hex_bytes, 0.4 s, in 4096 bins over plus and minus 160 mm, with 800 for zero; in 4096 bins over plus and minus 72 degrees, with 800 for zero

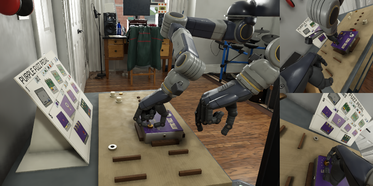R 38 350 630, 3 100 0, -97 3 23, 9, tips 11 29 107, 18 63 108, 7 44 64, -10 41 58, -22 40 53. L 189 274 494, -2 100 1, 97 2 -25, 28, tips 15 -17 124, 15 -76 125, 6 -43 74, -10 -40 66, -21 -39 59. Base. Camera 405, 0 34 94, 100 -1 0

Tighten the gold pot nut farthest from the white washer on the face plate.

80680A8007FF7F469EE298008008008048137FC800800800800800800800800800800800800800800800B6C800800800800800800800800800800800800800800800800800800
